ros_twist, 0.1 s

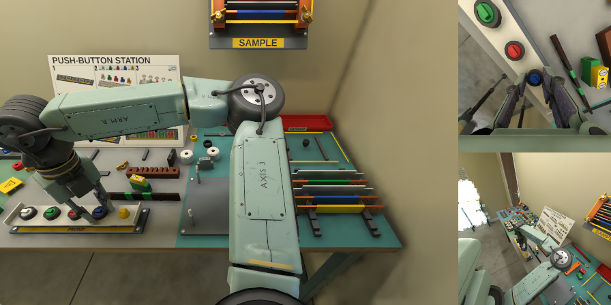R 351 417 57, -1 0 -100, 98 -20 -1, 30. Base. Camera 232 31 485, 67 27 -69, 38 -93 0

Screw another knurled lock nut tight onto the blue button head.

twist: {linear: {x: 0.000, y: 0.000, z: 0.000}, angular: {x: 0.00, y: -0.01, z: -2.15}}
gripper: {position: 0.020}
cmd_vel: {linear: {x: 0.000, y: 0.000}, angular: {z: 0.00}}
